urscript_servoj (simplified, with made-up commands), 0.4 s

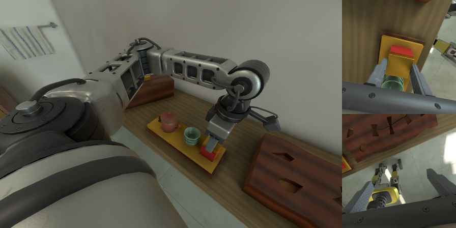R joints -12 139 47 97 143 -104 41, 328 -236 378, 0 0 -100, 0 -100 0, 110. L joints 92 45 -87 126 -87 97 1, 338 154 92, -1 7 -100, -99 -17 0, 46. Torso joints 482. Base. Head 50 41. Camera 93 65 403, 48 58 -66, 77 -64 0
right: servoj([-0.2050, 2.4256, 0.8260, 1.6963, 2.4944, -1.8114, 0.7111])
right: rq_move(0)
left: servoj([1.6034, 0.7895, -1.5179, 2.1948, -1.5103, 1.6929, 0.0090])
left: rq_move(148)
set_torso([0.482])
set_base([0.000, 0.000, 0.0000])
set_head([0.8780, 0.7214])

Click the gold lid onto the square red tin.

right: servoj([-0.2106, 2.4302, 0.8262, 1.6895, 2.4942, -1.8113, 0.7082])
left: servoj([1.5764, 0.7899, -1.5371, 2.1925, -1.5454, 1.6734, 0.0044])
left: rq_move(175)
set_base([0.000, 0.000, 0.0001])
set_head([0.8786, 0.7185])
